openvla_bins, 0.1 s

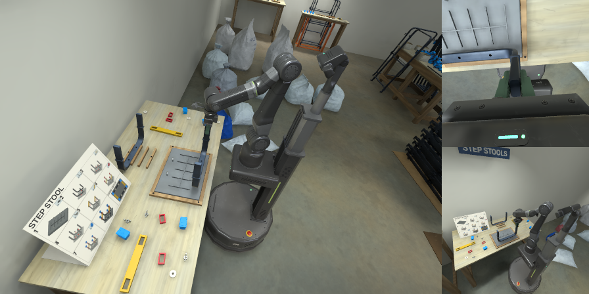R -75 -91 1263, -15 72 68, 12 -67 73, 17. Base. Camera 1047, 16 -71 -68

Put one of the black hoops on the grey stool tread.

127 130 130 128 128 128 0 128 128 128
